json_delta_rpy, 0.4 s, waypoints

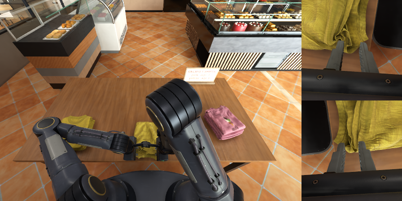R 293 -36 874, 18 20 -96, 98 0 18, 22. L 295 85 875, 18 -20 -96, -98 0 -18, 26. Base. Head 0 49. Camera 51 2 1595, 66 0 -75, 0 -100 0

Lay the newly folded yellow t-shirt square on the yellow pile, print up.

{"right": {"position": {"x": 2.9, "y": -1.4, "z": 13.4}, "rotation": {"roll": -0.1, "pitch": 0.5, "yaw": 0.0}, "grip": 0.23}, "left": {"position": {"x": 2.1, "y": 0.5, "z": 13.1}, "rotation": {"roll": 0.0, "pitch": 0.5, "yaw": 0.0}}, "base": {"forward": -0.1, "left": 0.0, "turn_left": 0.0}, "head": {"pan": 0.1, "tilt": 0.0}}
